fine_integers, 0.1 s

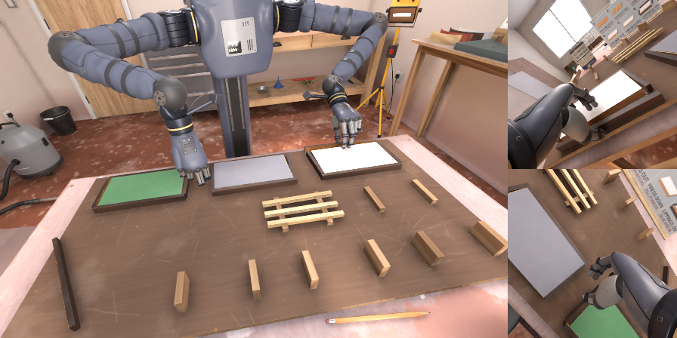R 496 -274 81, -43 -4 -90, 90 9 -43, 31, tips 15 24 125, 24 70 125, 6 70 125, -10 40 66, -21 39 59. L 506 206 42, 39 -9 -91, -89 20 -41, 45, tips 14 -11 125, 24 -70 125, 7 -70 125, -10 -40 66, -22 -39 59. Base. Camera 1025 -286 482, -74 24 -63, 36 93 -6
49604,-27396,8114,-18882,-20784,4674,3109,1506,2389,12463,2356,6968,12511,589,7029,12502,-997,3989,6593,-2141,3867,5933,50649,20640,4174,-17740,22251,-4751,4456,1391,-1067,12516,2391,-7001,12547,679,-7045,12494,-987,-3980,6602,-2158,-3935,5913,0,0,0

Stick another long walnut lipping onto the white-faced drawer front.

49932,-27370,7930,-18859,-20756,4715,3046,1494,2407,12461,2340,6963,12568,586,7033,12498,-1003,3990,6593,-2116,3859,5928,51654,20704,3582,-17596,22036,-5016,2701,1792,-4716,11816,2388,-7007,12545,681,-7027,12488,-990,-3972,6603,-2136,-3937,5848,3,0,0
